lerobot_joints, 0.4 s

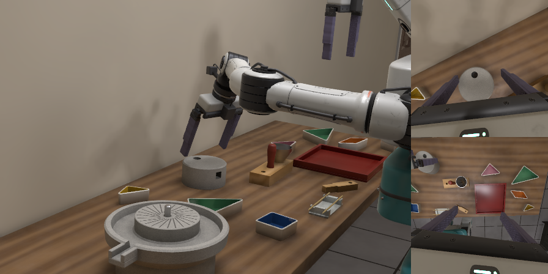R joints 154 52 -121 93 -52 110 -131, 381 -318 351, 1 0 -100, -20 -98 0, 128. L joints 93 7 -91 63 -101 73 -142, 635 -16 93, 36 -13 -92, -34 -94 0, 128. Torso joints 369. Base. Camera -129 1367 553, 47 -84 -26, -87 -50 5
{"right_j1.pos": 153.9, "right_j2.pos": 51.8, "right_j3.pos": -121.1, "right_j4.pos": 92.7, "right_j5.pos": -52.3, "right_j6.pos": 110.1, "right_j7.pos": -131.3, "right_grip.pos": 100, "left_j1.pos": 92.6, "left_j2.pos": 6.5, "left_j3.pos": -90.7, "left_j4.pos": 62.8, "left_j5.pos": -101.1, "left_j6.pos": 72.8, "left_j7.pos": -141.9, "left_grip.pos": 100, "t1.pos": 368.8, "forward.pos": 0.0, "left.pos": 0.0, "turn_left.pos": 0.0}

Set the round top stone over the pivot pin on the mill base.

{"right_j1.pos": 152.9, "right_j2.pos": 50.9, "right_j3.pos": -121.2, "right_j4.pos": 91.5, "right_j5.pos": -52.5, "right_j6.pos": 109.9, "right_j7.pos": -132.0, "right_grip.pos": 100, "left_j1.pos": 87.6, "left_j2.pos": 6.4, "left_j3.pos": -93.1, "left_j4.pos": 61.4, "left_j5.pos": -103.4, "left_j6.pos": 68.1, "left_j7.pos": -142.1, "left_grip.pos": 100, "t1.pos": 368.4, "forward.pos": 0.0, "left.pos": -0.1, "turn_left.pos": 0.0}
